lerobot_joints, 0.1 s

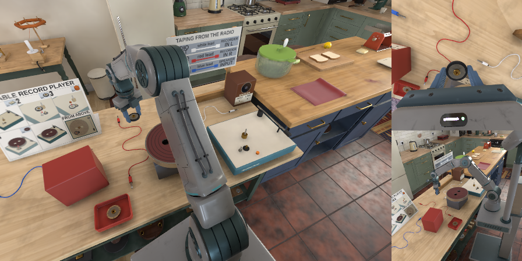R joints 8 40 15 80 -11 60 -12, 657 12 182, 1 0 -100, 36 -93 0, 51. Torso joints 563. Base. Camera -9 106 735, 57 -37 -73, -55 -84 0
{"j1.pos": 8.5, "j2.pos": 40.1, "j3.pos": 15.2, "j4.pos": 80.0, "j5.pos": -11.1, "j6.pos": 60.5, "j7.pos": -12.2, "grip.pos": 46, "t1.pos": 563.4, "forward.pos": 0.0, "left.pos": 0.0, "turn_left.pos": 0.0}

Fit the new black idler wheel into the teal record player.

{"j1.pos": 13.6, "j2.pos": 34.9, "j3.pos": 15.9, "j4.pos": 88.9, "j5.pos": -10.4, "j6.pos": 57.6, "j7.pos": -17.8, "grip.pos": 37, "t1.pos": 563.4, "forward.pos": 0.0, "left.pos": 0.0, "turn_left.pos": 0.0}
